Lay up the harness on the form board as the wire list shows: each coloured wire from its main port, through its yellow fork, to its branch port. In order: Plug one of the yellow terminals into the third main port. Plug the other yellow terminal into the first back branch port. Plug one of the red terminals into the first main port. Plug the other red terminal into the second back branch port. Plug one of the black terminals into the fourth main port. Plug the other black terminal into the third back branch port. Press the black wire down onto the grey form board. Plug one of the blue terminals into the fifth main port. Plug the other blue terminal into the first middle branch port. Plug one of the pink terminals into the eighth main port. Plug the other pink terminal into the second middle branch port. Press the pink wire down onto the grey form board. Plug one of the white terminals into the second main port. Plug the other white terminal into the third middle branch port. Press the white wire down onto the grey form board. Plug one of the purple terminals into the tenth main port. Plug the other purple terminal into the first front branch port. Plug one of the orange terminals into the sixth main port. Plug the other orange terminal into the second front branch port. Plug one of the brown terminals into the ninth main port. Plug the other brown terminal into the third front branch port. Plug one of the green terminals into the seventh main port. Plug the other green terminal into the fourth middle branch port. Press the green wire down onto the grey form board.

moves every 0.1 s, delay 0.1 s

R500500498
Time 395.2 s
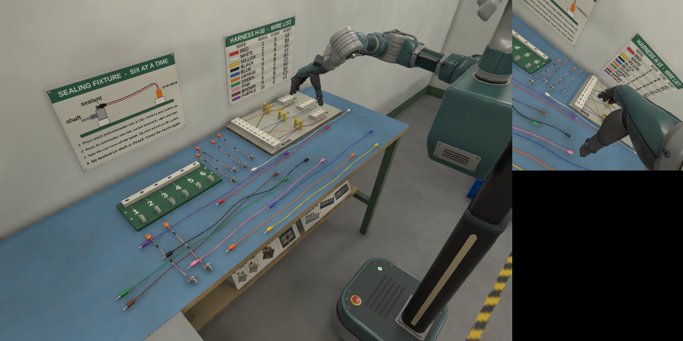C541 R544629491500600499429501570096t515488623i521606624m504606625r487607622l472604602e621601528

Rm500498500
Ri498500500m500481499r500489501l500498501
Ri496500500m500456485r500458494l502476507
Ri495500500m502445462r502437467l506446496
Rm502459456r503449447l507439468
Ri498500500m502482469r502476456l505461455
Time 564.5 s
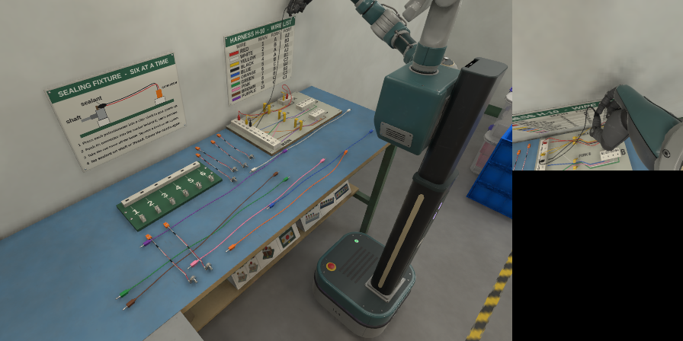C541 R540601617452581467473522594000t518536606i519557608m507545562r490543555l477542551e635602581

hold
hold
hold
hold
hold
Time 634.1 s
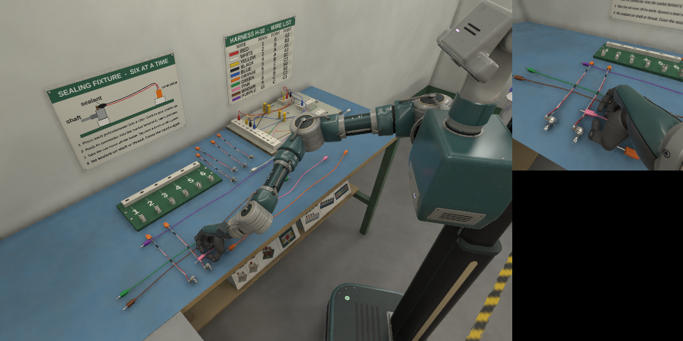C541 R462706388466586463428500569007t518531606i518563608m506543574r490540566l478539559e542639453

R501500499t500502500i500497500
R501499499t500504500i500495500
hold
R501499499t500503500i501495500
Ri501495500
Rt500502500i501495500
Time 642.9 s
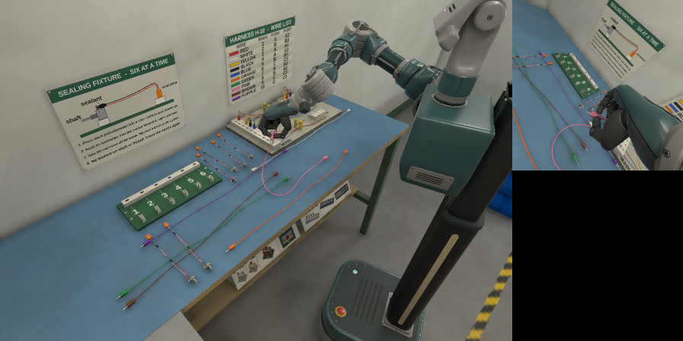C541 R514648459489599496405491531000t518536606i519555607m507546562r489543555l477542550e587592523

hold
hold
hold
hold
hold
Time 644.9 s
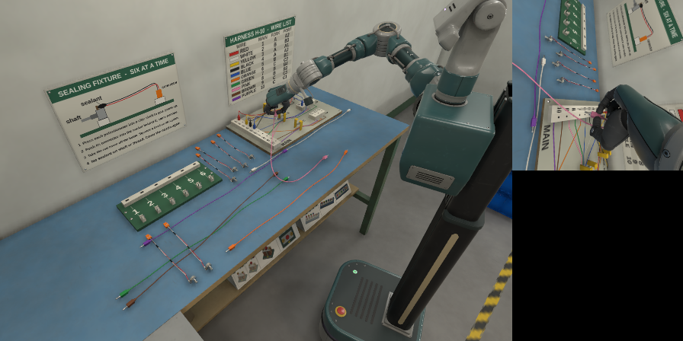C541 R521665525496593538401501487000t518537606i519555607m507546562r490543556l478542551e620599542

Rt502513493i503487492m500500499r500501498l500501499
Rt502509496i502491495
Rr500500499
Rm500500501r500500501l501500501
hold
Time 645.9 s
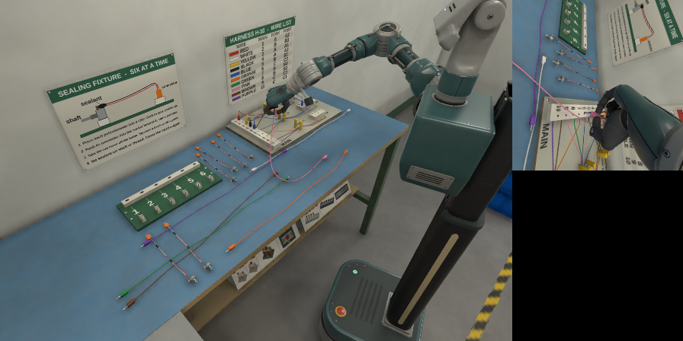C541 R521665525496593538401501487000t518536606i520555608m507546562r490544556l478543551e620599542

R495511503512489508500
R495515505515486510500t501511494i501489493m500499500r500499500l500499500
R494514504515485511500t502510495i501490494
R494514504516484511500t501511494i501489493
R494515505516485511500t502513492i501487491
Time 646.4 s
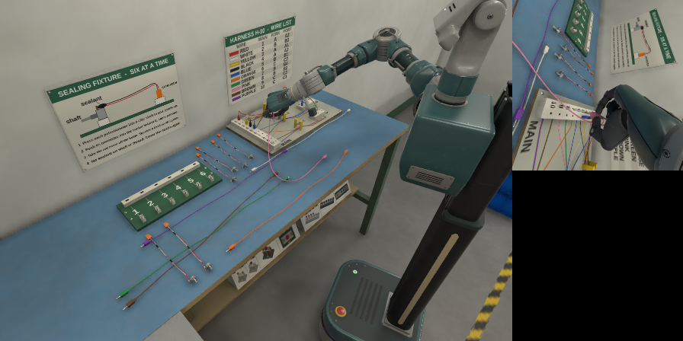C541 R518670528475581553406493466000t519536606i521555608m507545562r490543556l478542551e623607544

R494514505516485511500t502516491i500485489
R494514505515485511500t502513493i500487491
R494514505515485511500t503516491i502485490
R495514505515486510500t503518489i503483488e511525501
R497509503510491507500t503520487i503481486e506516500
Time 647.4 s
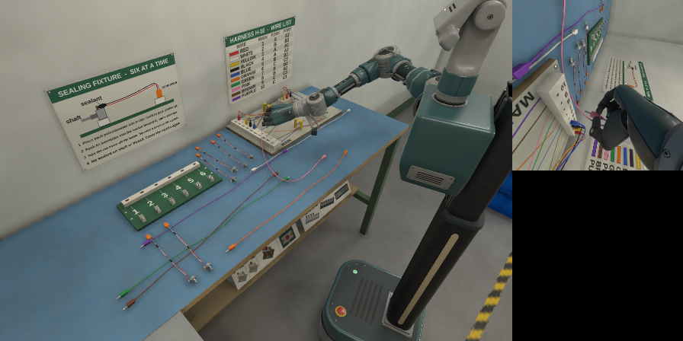C541 R513678532441551562424490436000t519536606i520556608m507546562r490544555l477542550e629621545

Rm500499501
hold
hold
R500509499501500499500
R500518500502500499500
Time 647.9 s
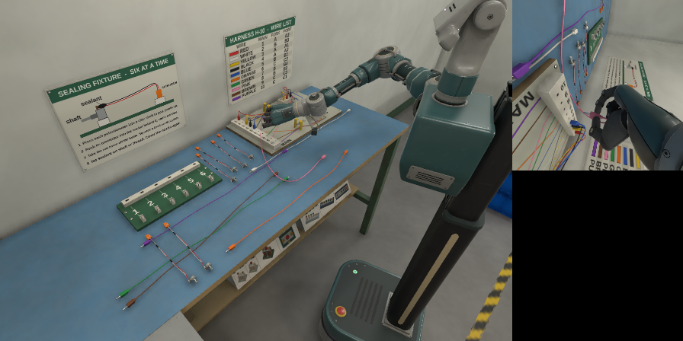C541 R513678532441551562424490436000t519536606i522555608m507545562r490544555l478542550e629621545

R500524500502500498500
R500523499502500499500
R500517499
R501511499
hold
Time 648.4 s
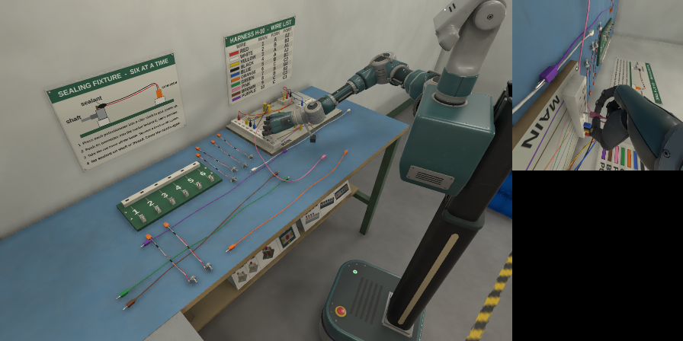C541 R512688533442551564424493436000t519536606i522555608m507545562r490544555l478542550e627627544

Rt502511494i499488492r500499501l500499501
Rt503514492i500486490
Rt503516491i500485489
R500501498t504519489i503483488
Rt503520487i504483487
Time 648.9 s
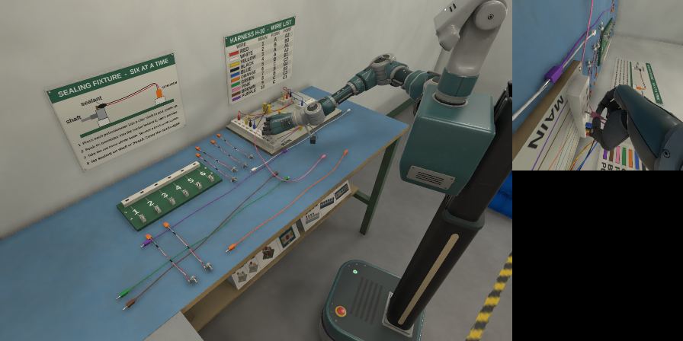C541 R513689533442551564424493436000t519535606i519555608m507545562r490543556l478541551e627628544

R500500498t502516491i502486491m500501499r500501499l500501499
R500500498500499499500t502512494i502490494
Ri502489493
Rt502510495i501490494l501500500
R500499498m500499501
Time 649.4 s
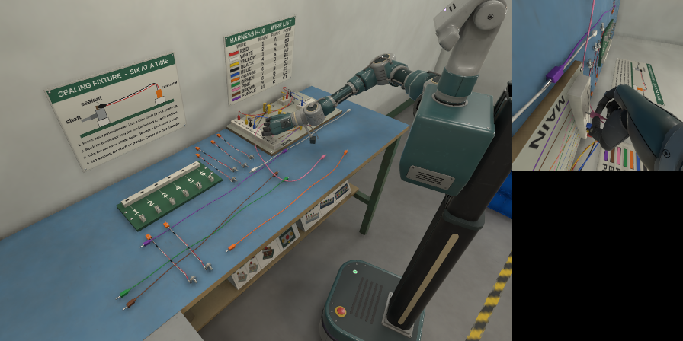C541 R512689533442551563424494435000t519535606i519556608m507546561r490544555l477542550e627627544

R499499497
hold
R499499497t501511494l500500501
Rt502514492i503488492
Rt502516491i503486490r500500501
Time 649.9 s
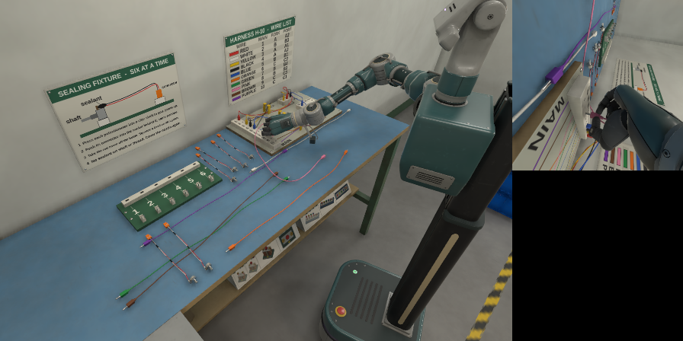C541 R512689532442552563424494435000t519535606i519555608m507545562r490544555l478542550e626627544

hold
hold
Rt502513493i502488492r499500499
Rt502510495i502491494
hold
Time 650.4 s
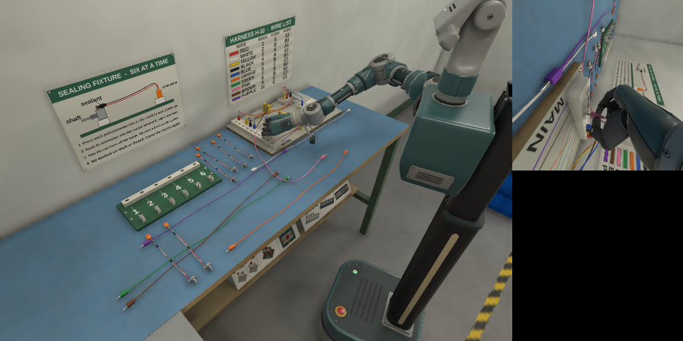C541 R512689532442552563424494435000t519536606i520555608m507545562r490544556l478542551e626627544

R501498499500501501500i500490493
hold
R500498500
R498499501
hold
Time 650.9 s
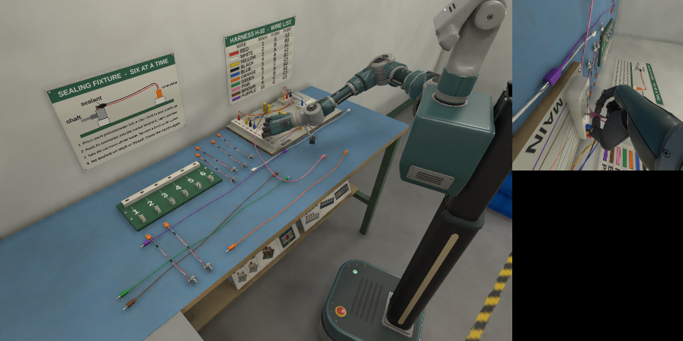C541 R512689532442551563424493436000t519536606i522555608m507545562r489544555l478542551e626628544

R499501500
R500502499
R500502499
Rt502511494i499489492
Rt503514493i500487491
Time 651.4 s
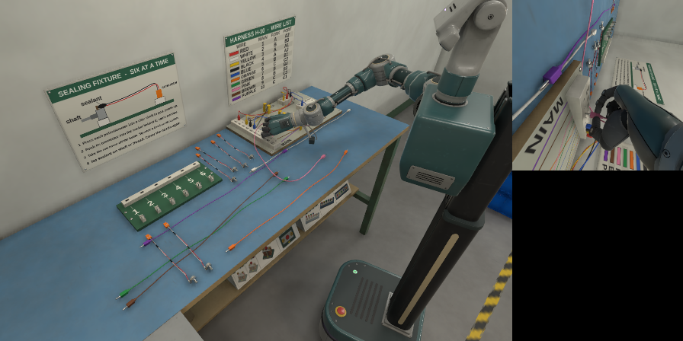C541 R511689533442551564424493436000t519536606i522555608m507545562r489544555l478542551e626628543

R500501499t503516491i501485489
Rt503519489i502483488
Rt504522486i505481486
R500501499t504523485i505480485
R501503499501500501500
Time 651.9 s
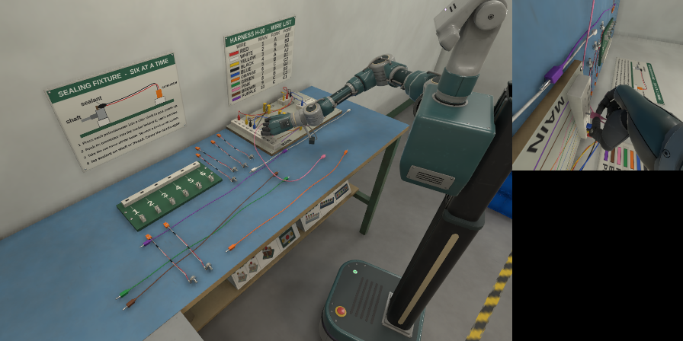C541 R512690533442551564424493436000t519535606i519556608m507545562r489544555l478542551e626628543

R502507498
R502510498
R502511498
R502512499e498504499
R501514499e498504499
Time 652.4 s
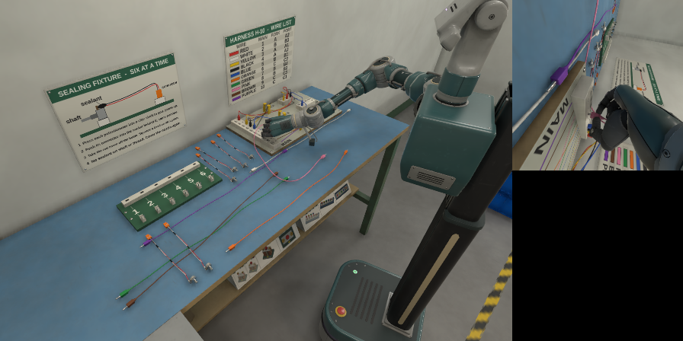C541 R512691533441550564424493436000t518535606i519556608m507545562r489544555l478542551e626630543

Re499504499
Rt503522485i505479484
hold
hold
hold
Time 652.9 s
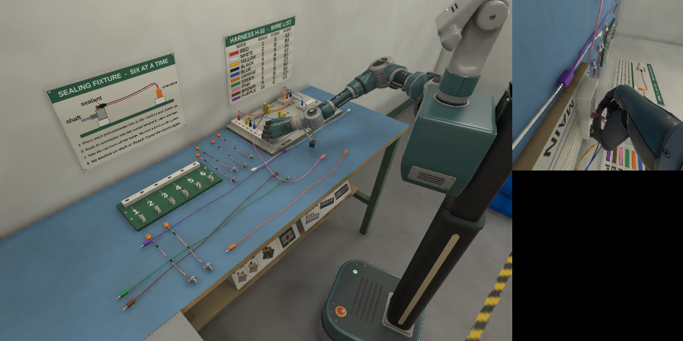C541 R512693533441550564424493436000t517535606i519556608m507545562r489544555l478542551e626631543

R501503499t503520487i504481486
R501500499t502510495i502490494
R501499499t500499500i500499500
R501498498i500501500
R504493495t500498500i500502500
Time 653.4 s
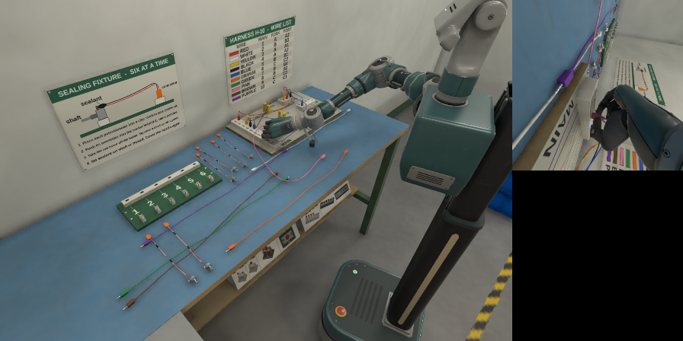C541 R512693532442550564424493436001t517535606i519556608m507545562r489544555l478542551e626630543

R508487491t500497500i500503499
R511483488t500496500i499504500
R511484488i499506500m500499505r500498504l501498503
R506489492t500499500i499504500m500499506r500499503l501497504
Rt501501500m500501507r500499505l501499504
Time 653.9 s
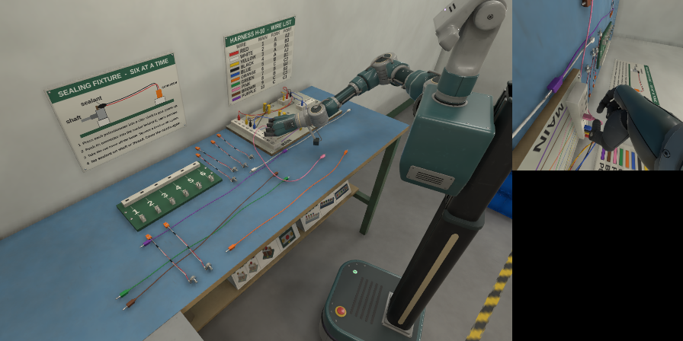C541 R516686528442550564424493436008t517530606i518562608m507544565r489542557l478541552e629626544

Rm500500506r500499503l501498503
Rm500500505r501497504l501498503
Rm499500502r501498504l501499503
Rm499500502r500499504
Rr500500502
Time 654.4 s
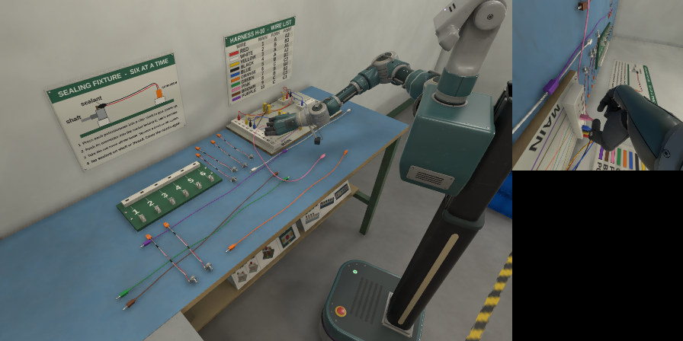C541 R516686528442550564424493436008t518531606i518563608m506544572r490540564l479538558e629626544

Rr500500502l500500501
Rm500500501l500500501
R501499499
hold
hold
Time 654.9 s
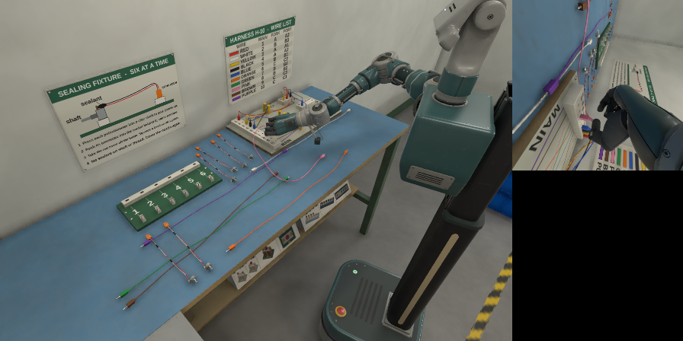C541 R516686528442550564424493436007t518531606i518563608m506544574r490540566l479539559e629626544

hold
hold
hold
hold
hold
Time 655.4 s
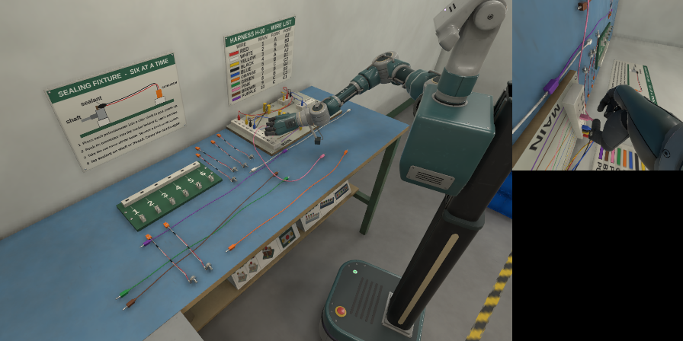C541 R516686528442550564424493436007t518531606i518563608m506544574r490540566l479539559e629626544

hold
hold
hold
hold
hold
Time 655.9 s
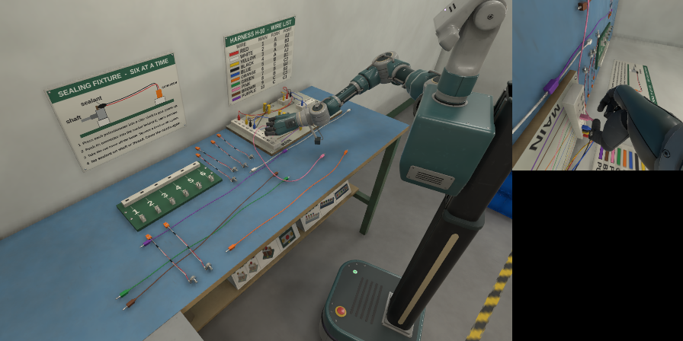C541 R516686528442550564424493436007t518531606i518563608m506544574r490540566l479539559e629626544

hold
hold
hold
hold
hold
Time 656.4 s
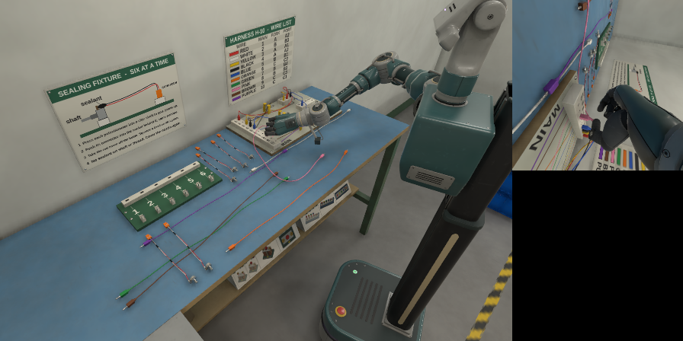C541 R516686528442550564424493436007t518531606i518563608m506544574r490540566l479539559e629626544

hold
hold
hold
hold
hold
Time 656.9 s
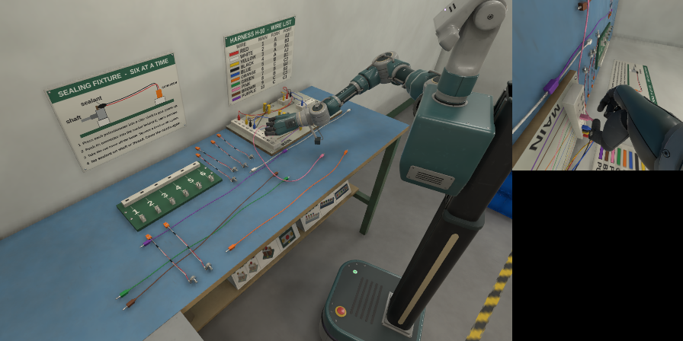C541 R516686528442550564424493436007t518531606i518563608m506544574r490540566l479539559e629626544

hold
hold
hold
hold
hold
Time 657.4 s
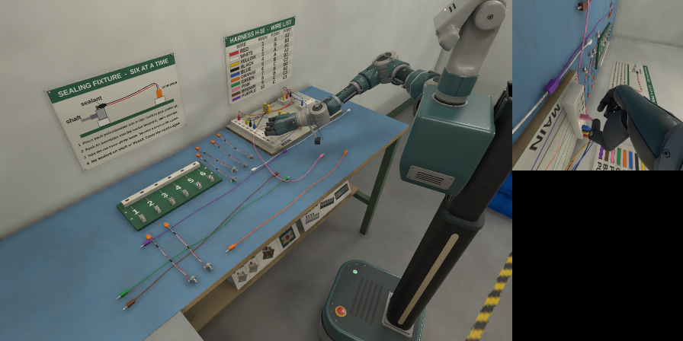C541 R516686528442550564424493436007t518531606i518563608m506544574r490540566l479539559e629626544

hold
hold
hold
hold
hold
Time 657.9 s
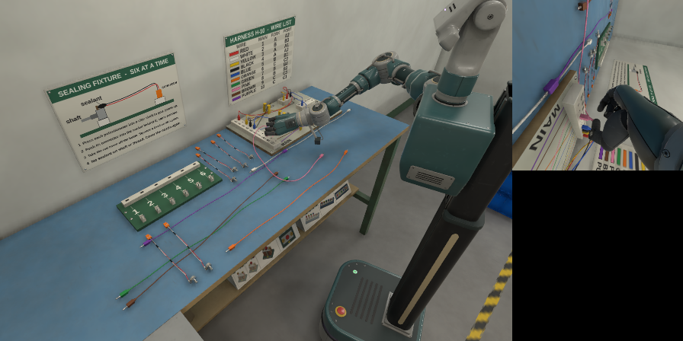C541 R516686528442550564424493436007t518531606i518563608m506544574r490540566l479539559e629626544

hold
hold
R501485497t500499501
R503469496
R507453495498504499500t500499500
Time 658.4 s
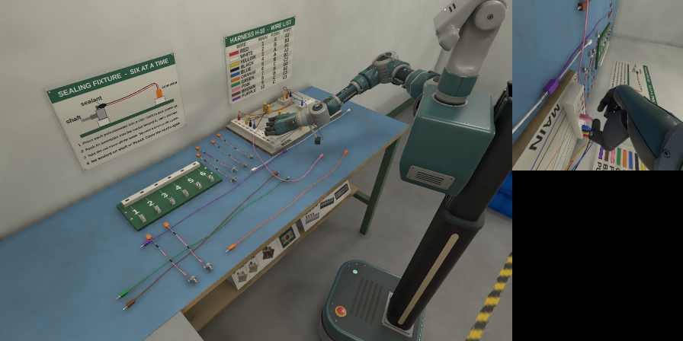C541 R516683528442550564424493436008t518531606i518563608m506544574r490540566l479539559e630623545

R513450494495509498500e508468503
R518461494491515497500e506475502
R522479495488520496500
R524493497486523496500
R524499497486524496500
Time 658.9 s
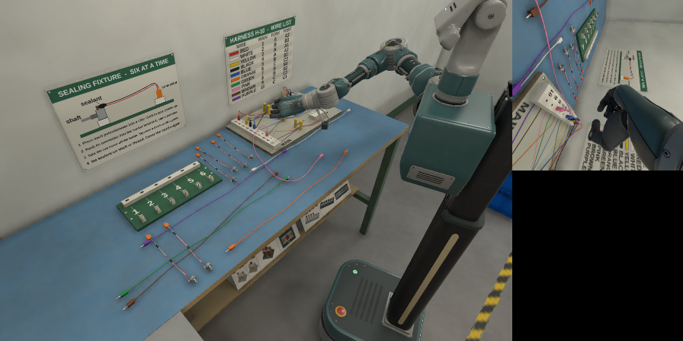C541 R525666526459562567411489456008t518530606i518563608m506544574r490540566l479539559e633613545

R524501497486524496500
R524502496486524495500
R524501496487524495500
R524501497487524496500
R524501497486524496500
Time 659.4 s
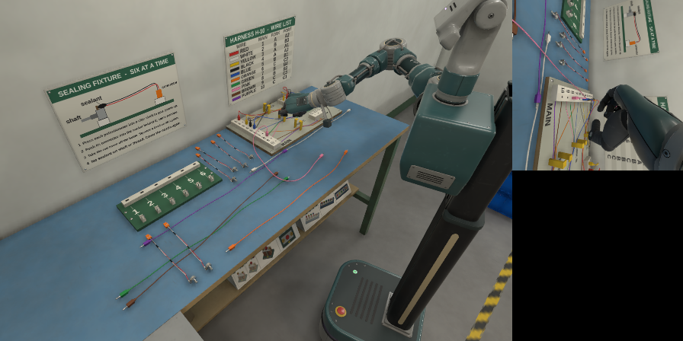C541 R539667524491579561401490498008t518530606i518563608m506544574r490540566l479539559e631613545

R524502497486524496500
R524502497486524495500
R523501497487522496500
R515500497491514497500
hold
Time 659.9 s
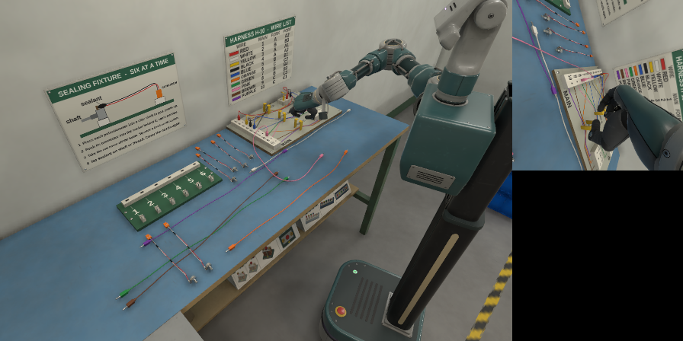C541 R552668522516591539408500538008t518530606i518563608m506544574r490540566l479539559e631614545

R501500499500501499500
hold
R500499499
B499504496
B497515484
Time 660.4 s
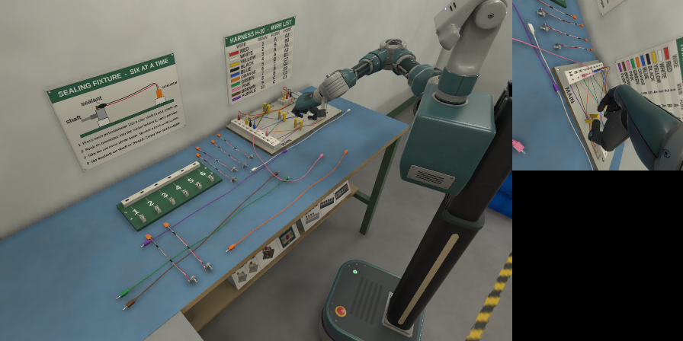C541 R552668522518591537408502540008t518530606i518563608m506544574r490540566l479539559e631614545

B494531467
B492546451
B491556440
B491561435
B491560436
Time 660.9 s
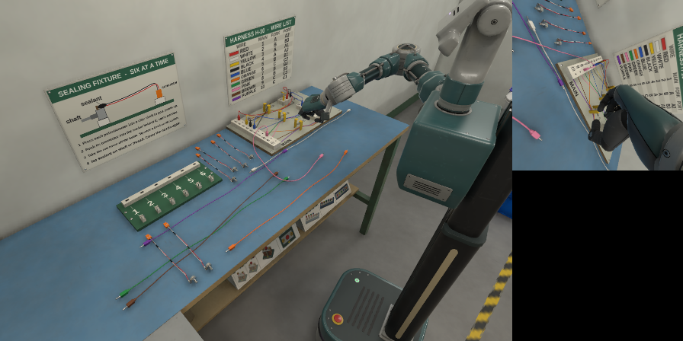C541 R561668514523591534415502553008t518530606i518563608m506544574r490540566l479539559e643613523

B491553443
B493540456
B496525472
hold
hold
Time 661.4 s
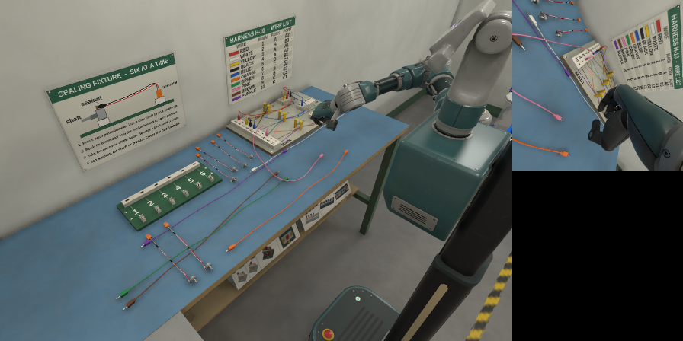C541 R569668504528591530425502566008t518530606i518563608m506544574r490540566l479539559e651614502

hold
hold
hold
hold
hold
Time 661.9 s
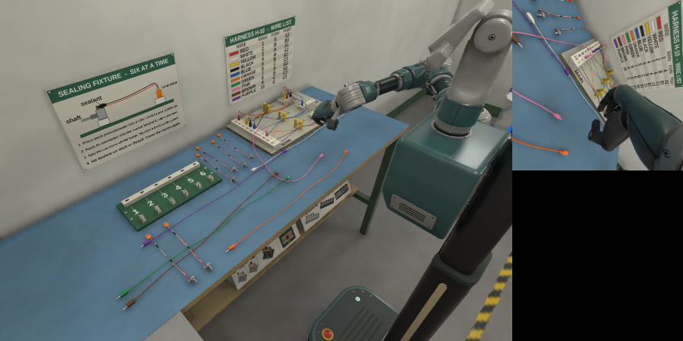C541 R569668505528591530425502566008t518530606i518563608m506544574r490540566l479539559e651614503

hold
R501512499
R501526498
R501542497
R501548498
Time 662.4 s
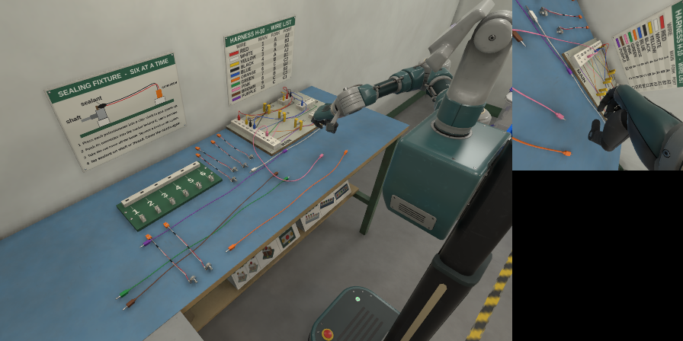C541 R570675505528591530425502566008t518530606i518563608m506544574r490540566l479539559e650618503

R501545498e497519499
R501535498e496513499
R500519498
hold
hold
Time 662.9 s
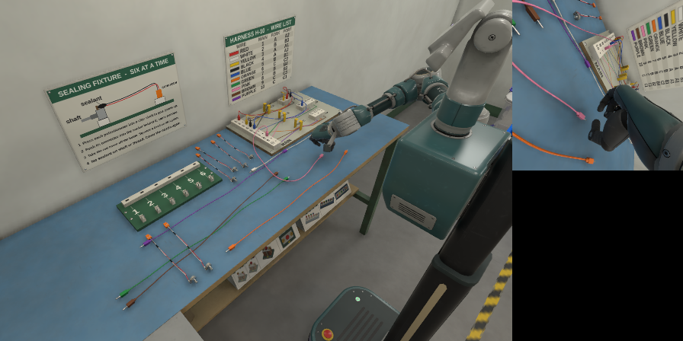C541 R570692504529591530425502566008t518530606i518563608m506544574r490540566l479539559e649624503

hold
R500505498505500496500
R500512498511499491500
R499516497514499488500
R499515498514499489500
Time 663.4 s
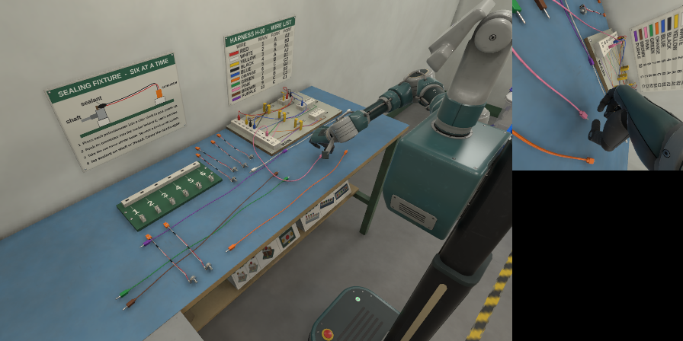C541 R570696504537584541424502565008t518530606i518563608m506544574r490540566l479539559e641627504

R500516497514499490500
R501517497512499491500e471511497
R500516498508499494500e479509497
R500513499503500497500
R501508499
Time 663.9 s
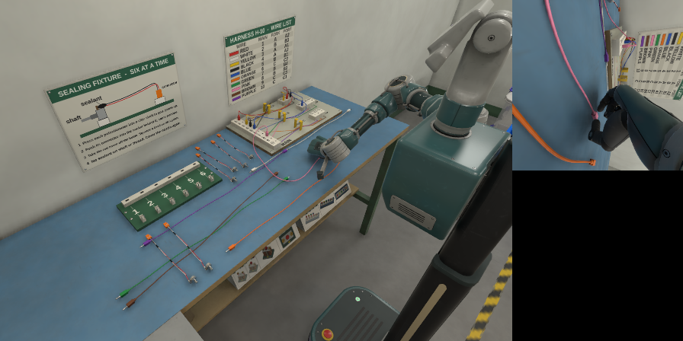C541 R571703504546570554423501564008t518530606i518563608m506544574r490540566l479539559e630632503

hold
Ri500501500
hold
Rt500499501
Rt500504501i500496501
R500501499500499499500
Rt500504500i500495500
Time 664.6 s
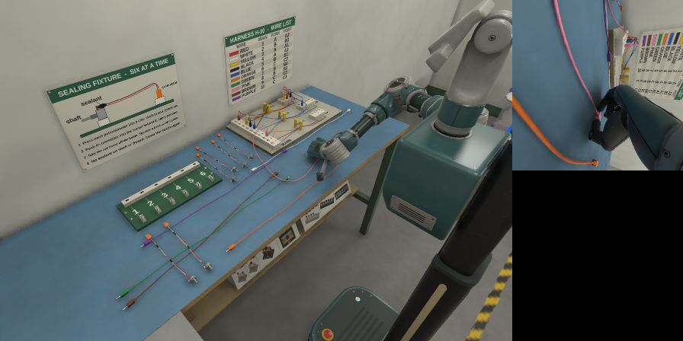C541 R571704505546570554423501564006t517533607i518562608m506544574r490540566l479539559e630633503

R501501498i501494500
Rt500502500
Ri501494499
Rt500502500i501494499
Rt500502500i501494499
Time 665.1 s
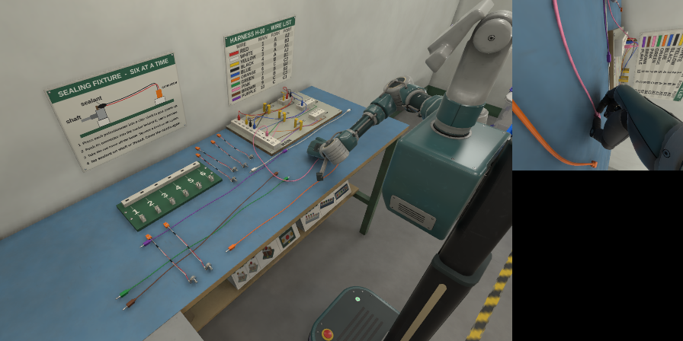C541 R570703505546570554423501564000t517536607i518559609m506544574r490540566l479539559e630632503

Rt501502498i501495497r500501499
Rt502511493i503487492m500500497r500501498l500501498
Rt503518487i504480485r500500497l501500497
Rt503520487i503479485m500500497r500500497l501501497
Ri501479485m500500497r500500497l501501497
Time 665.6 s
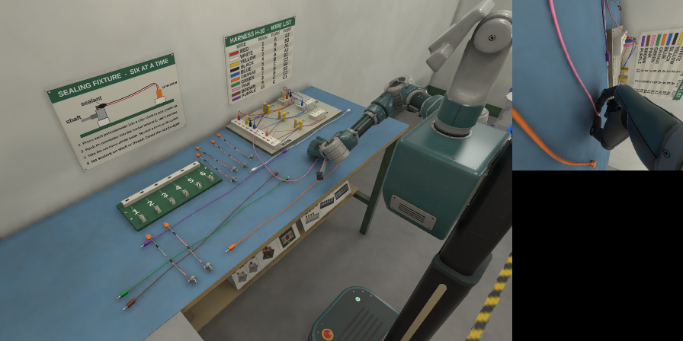C541 R570703505546570554423501564000t517537605i520558608m506544571r490540563l479539557e630632503

R501502498500500499500m500500497r500500497
Rt504520486m500500497r500500497l500500498
Rm500500497r500500497l500500498
R501494499
R501482499m500500497r499501497l500501498
